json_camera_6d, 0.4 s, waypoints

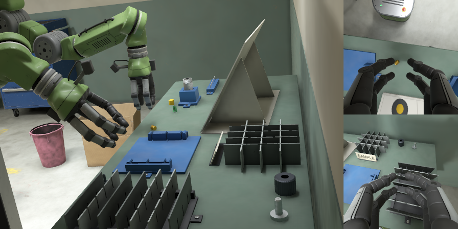R -114 36 866, 79 59 18, -2 32 -95, 17, tips 18 -16 146, 18 17 146, -18 17 146, -18 -17 146. L -83 -35 1330, 13 94 32, 13 -33 94, 27, tips 18 22 146, 18 -21 147, -18 -21 147, -18 21 147. Base. Camera 469, -12 -94 -32
{"right": {"position": [-0.114, 0.036, 0.866], "rotation": [0.614, -0.742, -0.268, -0.021, 0.324, -0.946], "gripper": 0.017, "thumb": [0.018, -0.016, 0.146], "index": [0.018, 0.017, 0.146], "middle": [-0.018, 0.017, 0.146], "ring": [-0.018, -0.017, 0.146]}, "left": {"position": [-0.083, -0.035, 1.330], "rotation": [-0.984, 0.078, 0.160, 0.126, -0.330, 0.935], "gripper": 0.027, "thumb": [0.018, 0.022, 0.146], "index": [0.018, -0.021, 0.147], "middle": [-0.018, -0.021, 0.147], "ring": [-0.018, 0.021, 0.147]}, "base": [0.000, 0.000, 0.000]}

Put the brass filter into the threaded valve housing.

{"right": {"position": [-0.114, 0.036, 0.866], "rotation": [0.614, -0.742, -0.267, -0.021, 0.323, -0.946], "gripper": 0.017, "thumb": [0.018, -0.017, 0.146], "index": [0.018, 0.017, 0.146], "middle": [-0.018, 0.017, 0.146], "ring": [-0.018, -0.017, 0.146]}, "left": {"position": [-0.081, -0.027, 1.332], "rotation": [-0.689, -0.149, 0.709, 0.714, -0.307, 0.629], "gripper": 0.027, "thumb": [0.018, 0.022, 0.146], "index": [0.018, -0.022, 0.147], "middle": [-0.018, -0.022, 0.147], "ring": [-0.018, 0.022, 0.147]}, "base": [0.000, 0.000, 0.000]}
